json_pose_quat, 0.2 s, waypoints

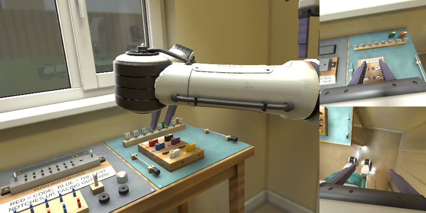R 303 -205 1145, 0 0 -100, 0 -100 0, 128. L 584 242 948, 52 1 -85, 2 -100 0, 48. Base. Camera -37 627 1174, 83 -52 -22, -55 -83 -9
{"right": {"position": [0.303, -0.205, 1.145], "rotation": [0.000, 1.000, 0.000, 0.000], "gripper": 0.128}, "left": {"position": [0.584, 0.242, 0.948], "rotation": [0.004, -0.963, -0.010, -0.270], "gripper": 0.048}, "base": [0.000, 0.000, 0.000]}

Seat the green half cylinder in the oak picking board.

{"left": {"position": [0.628, 0.207, 0.947], "rotation": [0.004, -0.965, -0.007, -0.264]}, "base": [0.000, 0.000, 0.001]}
